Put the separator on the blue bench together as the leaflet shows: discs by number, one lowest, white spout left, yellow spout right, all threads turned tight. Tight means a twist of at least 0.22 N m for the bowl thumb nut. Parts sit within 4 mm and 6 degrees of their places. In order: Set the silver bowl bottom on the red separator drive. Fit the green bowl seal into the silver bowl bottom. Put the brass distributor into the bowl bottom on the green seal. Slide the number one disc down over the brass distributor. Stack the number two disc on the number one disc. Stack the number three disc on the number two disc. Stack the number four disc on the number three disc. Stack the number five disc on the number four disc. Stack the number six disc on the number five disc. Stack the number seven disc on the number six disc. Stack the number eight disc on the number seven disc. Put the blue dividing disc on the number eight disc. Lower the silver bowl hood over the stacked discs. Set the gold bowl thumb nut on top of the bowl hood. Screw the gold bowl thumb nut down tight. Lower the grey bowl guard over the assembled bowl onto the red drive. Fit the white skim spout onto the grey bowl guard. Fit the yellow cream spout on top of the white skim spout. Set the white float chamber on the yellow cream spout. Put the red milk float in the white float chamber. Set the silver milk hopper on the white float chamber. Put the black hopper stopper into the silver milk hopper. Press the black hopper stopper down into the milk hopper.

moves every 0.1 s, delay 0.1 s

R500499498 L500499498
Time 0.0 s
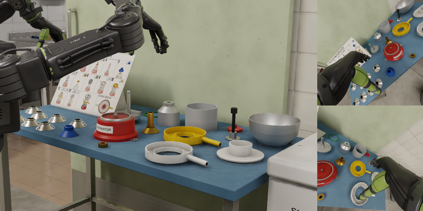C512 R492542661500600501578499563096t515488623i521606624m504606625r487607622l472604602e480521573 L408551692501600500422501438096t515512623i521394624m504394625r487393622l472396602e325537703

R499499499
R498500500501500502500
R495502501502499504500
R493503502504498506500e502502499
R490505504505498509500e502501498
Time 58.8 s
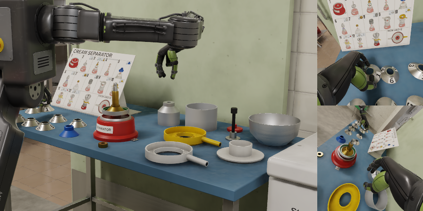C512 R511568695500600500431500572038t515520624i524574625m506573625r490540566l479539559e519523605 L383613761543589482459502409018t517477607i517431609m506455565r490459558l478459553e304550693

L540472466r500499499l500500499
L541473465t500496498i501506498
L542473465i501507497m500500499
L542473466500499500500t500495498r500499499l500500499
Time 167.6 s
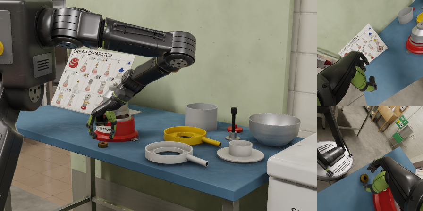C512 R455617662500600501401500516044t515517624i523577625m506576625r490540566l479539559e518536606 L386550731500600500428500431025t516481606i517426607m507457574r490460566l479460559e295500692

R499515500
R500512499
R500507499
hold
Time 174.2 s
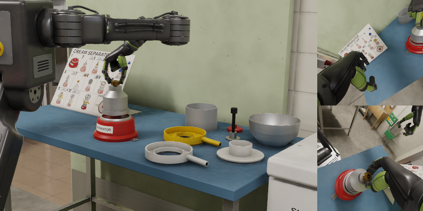C512 R463574697500600501405500532026t514525624i524567625m506566625r490543556l478542551e515523623 L386550731500600500428500431025t516481606i517426607m507457574r490460566l479460559e294500691

R500499500501534500500
R500499499501523501500
R500499499500515501500
R499499499500513500500
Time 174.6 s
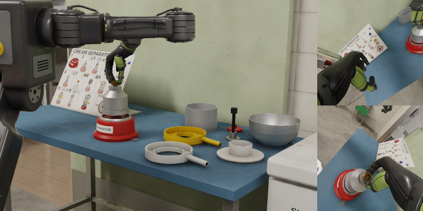C512 R463574697500600501434499575027t514525624i524567625m506566626r490543556l478542551e518520614 L386550731500600500428500431025t516481606i517426607m507457574r490460566l479460559e295500692

R499499499500512499500
R500499499500512500500
R500499499500512500500
R500499499500513500500
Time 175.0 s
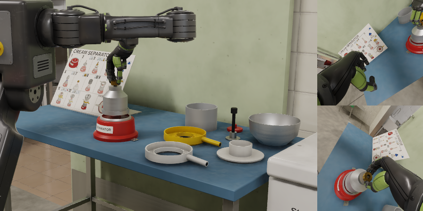C512 R463574697500600501449499586027t514525624i524567625m506566626r490543556l478542551e518520613 L386550731500600500428500431025t516481606i517426607m507457574r490460566l479460559e295500692

R499499499500513500500
R500500499499513500500
R500500499499513500500
R499499499500513500500
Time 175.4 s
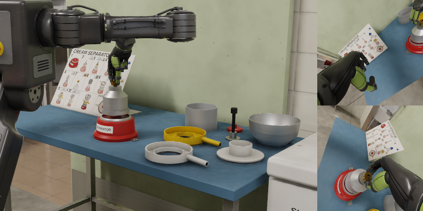C512 R464574697500600501467499594027t514525624i524567625m506566626r490543556l478542551e518520613 L386550731500600500428500431025t516481606i517426607m507457574r490460566l479460559e295500692

R499499499500514500500
R500499499500514500500
R500499499500513500500
R500499499500515500500
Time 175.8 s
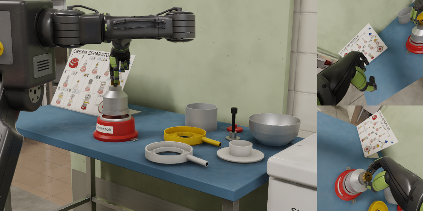C512 R463574697500600501486499599027t514525624i524567625m506566626r490543556l478542551e518520615 L386550731500600500428500431025t516481606i517426607m507457574r490460566l479460559e295500692

R499500498500528500500t503512497
R499500498499542499500e490499533
R499500499499549500500
R499500499500546500500t501509498i500494499m500497499
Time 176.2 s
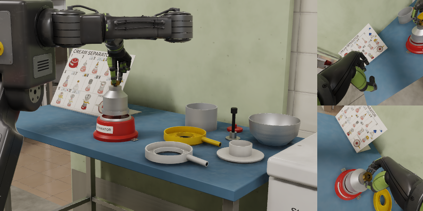C512 R464574696500600500527500596026t515525624i524567625m506566626r490543556l478542551e516520622 L386550731500600500428500431025t516481606i517426607m507457574r490460566l479460559e295500692

R499500499500511500500t500503500i500498500m500499500e495500512
R499500499500471500500t500499500i500501500m500501500
R501500498500453500500t500497500i499503500m500503500
R501500498500451500500t500496500i500505500m500505500e513495463 Le501500500
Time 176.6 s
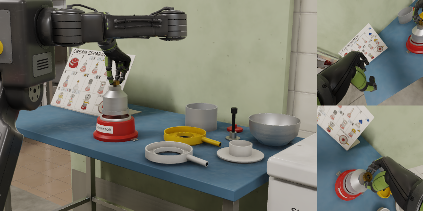C512 R463574697500600500543500590028t515524625i524567625m506567626r490543556l478542551e514520626 L385550731501600500428500431025t516481606i517426607m507457574r490460566l479460559e295500692

R500499499500454500500t500496500i500506500m500507500r500499502l500499501
R499498500501459501500t500498500i500505500m500505500r500498506l501498505
R499498501501462501500i500502500r500499505l501499504
R500498501501463501500r500499503l501499506
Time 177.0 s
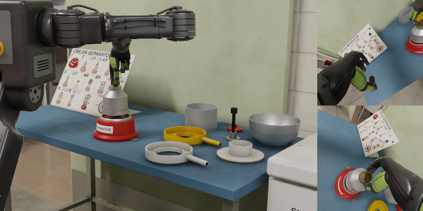C512 R464575696500600500476500597039t515520625i524574625m506574626r490541558l478540552e518519614 L386550731500600500428500431025t516481606i517426607m507457574r490460566l479460559e295500691

R500498500501463500500i500499500r500500502
R500498500501463500500r500500502l500499504
R499499499500460500500r500500502l500500502e495515517
R498499499500454500500r500500502e492524525
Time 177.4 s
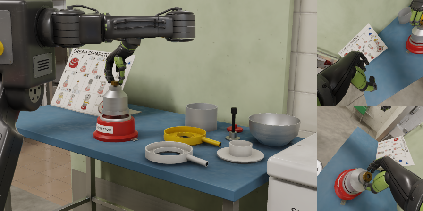C512 R464574697500600501429500570040t515520625i524574625m506574626r490541563l478539558e518520615 L386550731500600500428500431025t516481606i517426607m507457574r490460566l479460559e295500691

R498500499500450500500r500500502
R498499499501447500500r500500502
R498499499501445500500t500505500i500495500m500494500r500499502e478504546
R499499499500444500500
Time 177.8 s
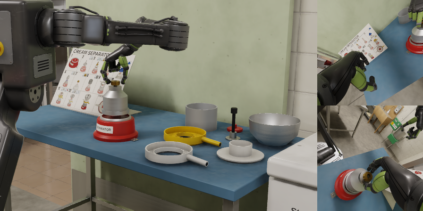C512 R463574697500600501400500504039t515520625i524574625m506574626r490541565l478539559e513528629 L386550731500600500428500431025t516481606i517426607m507457574r490460566l479460559e295500691

R499498499500461500500t500505500i500495500m501494500
R500498499500505499500t500505500i500495500m501494500e502497497
R501499498500541498500t500500499i500495500m500494500
R502499497500554499500t500499500i500499500m500494500
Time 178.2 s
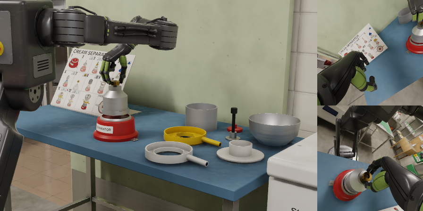C512 R463574697499600501408499462029t515524625i524568626m507567626r490540566l478539559e507528639 L385550732500600499428500431025t516481606i517426607m507457574r490460566l479460559e294500691

R502499498500550500500t502506499i500498500m500498499r500500499e519496460
R501499499500535501500t503513498i499497499m500497498r500501498l501500498
R500500500501522500500t502516497i499495499m499494497r500500497
R499500501501518500500t502513497i499494498m499492496r500500497l501500497
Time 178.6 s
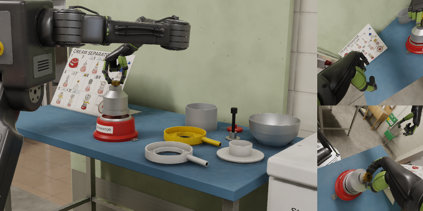C512 R463574697499600501404499527028t514524624i524567626m507567626r490540565l478539559e515527624 L386550731500600500428500431025t516481606i517426607m507457574r490460566l479460559e294500691

R500499500500517500500t501508498i499495498m500494497r500500497
R500499499500517500500i499496499r500500497l501500498
R500499499500516500500m500495498r500500497l500500498
R500499499500521500500r500500497l500500498
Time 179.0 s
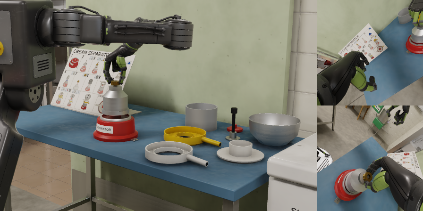C512 R463574697499600501414499551027t515525624i524567625m506566625r490540562l479539556e517526618 L386550731500600500428500431025t516481606i517426607m507457574r490460566l479460559e295500691

R500499499500531499500e504491487
R500499499500537499500r500501498l500501498
R500499498500539500500
R500499498500540500500
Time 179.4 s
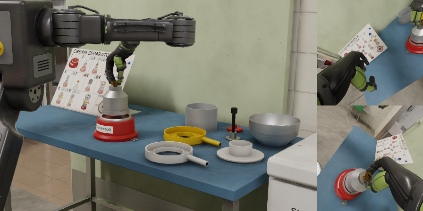C512 R464574697500600500443500582027t515525624i524568626m506566625r490540559l479540553e518523614 L386550731500600500428500431025t516481606i517426607m507457574r490460566l479460559e295500691

R500499499500541500500t501510498i499495499m500494498r500501498l500501499
R499499500500543500500t502511498i499494499m500493498
R499499499500547500500t502512498r500501499l500501499
R499499499500551500500i499494498r499501499
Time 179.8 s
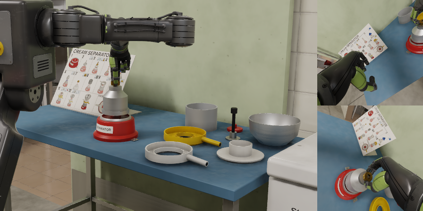C512 R464574697500600500501500600027t514525624i524567626m506566626r490541557l478541552e517524617 L386550731500600500428500431025t516481606i517426607m507457574r490460566l479460559e295500691

R499499499500553500500
R499499499500526500500t501505499i500497499m500497499r500501500
R500499500500482499500t500499500i500500501m500501500r501499500
R501499499500456500500t500498500i500503501m500503500
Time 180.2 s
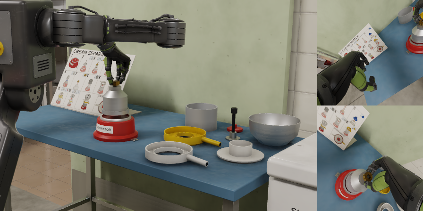C512 R463574697500600501559500581027t514525625i524567625m506566626r490542556l478542551e512526631 L386550731500600500428500431025t516481606i517426607m507457574r490460566l479460559e295500691

R500499498500450500500t499496500i500505500m500505500e514491462
R500499499500451500500t499495499i500506499m500507499r500499502l500499501
R500499500500456501500t500497500r499501505l501497503
R499499501501459501500m500502500r499499506l501498505
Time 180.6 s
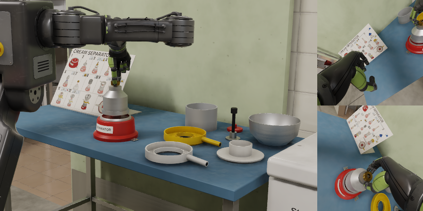C512 R464575696501600500494500600036t515521624i524572626m506572626r491541557l478541551e517524616 L386550731500600500428500431025t516481606i517426607m507457574r490460566l479460559e295500691

R499498501501460501500r500499503l500500504
R500498500501461501500r500500502l500500503e499500504
R500499500501460501500r500500502
R499499500501457500500i500499500l500500502e494512520
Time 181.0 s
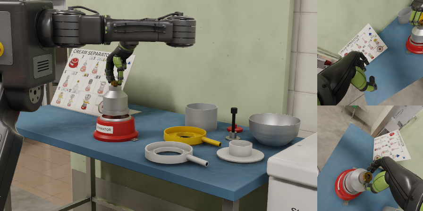C512 R464574697500600500438500579040t515519625i524574625m506574626r490540562l478540557e518524614 L386550731500600500428500431025t516481606i517426607m507457574r490460566l479460559e295500691

R498499499500453500500r500500502
R498499499500449500500r500500502l500500502
R498499499501446500500r500500502l501500501
R498499499501445500500t500506500i500496500m500494500
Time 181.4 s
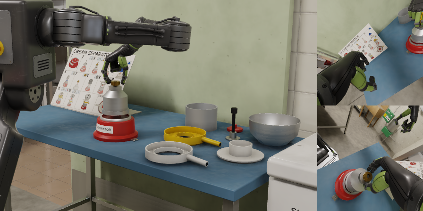C512 R463574697500600501402500520039t515519625i524573625m506574626r490540565l478539559e514528625 L386550731500600500428500431025t516481606i517426607m507457574r490460566l479460559e295500691

R499499499500444500500
R499499499500456499500t500505500i500496500m500494500
R499498499500479499500t500501500i500496500m500494500
Ri500496501m500494500
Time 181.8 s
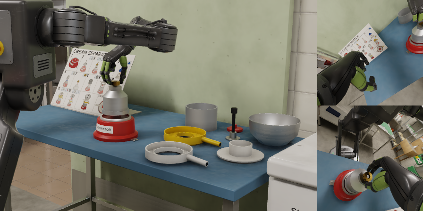C512 R463575697498600501415499447030t515524625i524570625m506568626r490540566l479540559e504530642 L386550731500600500428500431025t516481606i517426607m507457574r490460566l479460559e294500691

Ri500501500m500497499
Rt501507498i499499499
Rt501512497i499497498m500497498r500500497l500500498
hold
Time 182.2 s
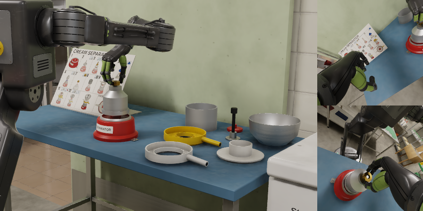C512 R463574697499600501418500443029t515523625i524569625m506565626r490540566l479540559e504530644 L386550731500600500428500431025t516481606i517426607m507457574r490460566l479460559e294500691

R501499499t500509498m500495498r500500497l501500497
Rr500500497
Rr500500497l501500498
Rr500500497l500500498
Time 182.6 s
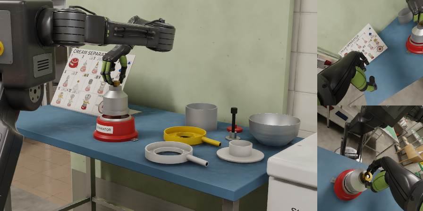C512 R463575697499600501418500443027t515525624i524569625m507566625r490540562l479540556e504530644 L386550731500600500428500431025t516481606i517426607m507457574r490460566l479460559e294500691

Rr500500497l500500498
R500499499500503500500t501509498i500496499l500500498
R500499498501520500500t501510498r500501498l500501498e511498485
R500498498501539499500m499494498r500501498l500501498
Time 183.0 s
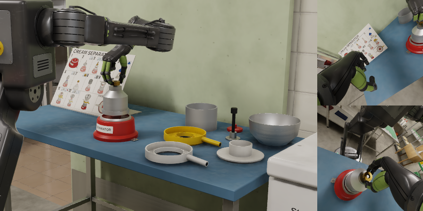C512 R463575697499600500417500445027t515525624i524568625m507566625r490540559l479540554e504530643 L386550731500600500428500431025t516481606i517426607m507457574r490460566l479460559e294500691

R501498498501547499500i499495500
R501498498500549500500t502512498m500493498r499501499l500501499
R501498499500549501500i499495499e518494461
R501499499501549501500r500501499l500501499
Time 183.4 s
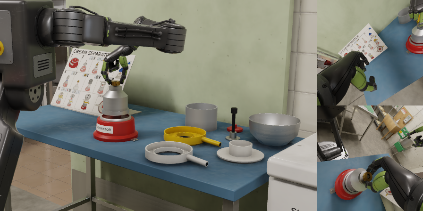C512 R463574697501600501400501505027t514525624i524568625m506566625r490541557l478541552e513530629 L386550731500600500428500431025t516481606i517426607m507457574r490460566l479460559e294500691

R500499499501547500500r500502499
R500498498501544500500
R500498499500542500500
R500499499500541501500
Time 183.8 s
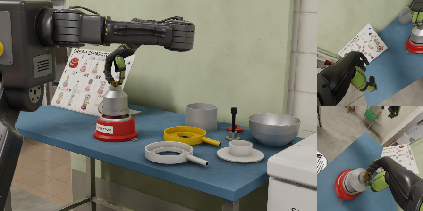C512 R464574697501600501427500568027t514526624i524568625m507566626r490543556l478542551e518527615 L386550731500600500428500431025t516481606i517426607m507457574r490460566l479460559e294500691

R499499499501541500500
R499498498501542500500
R499498499500543500500
R499499499500545500500
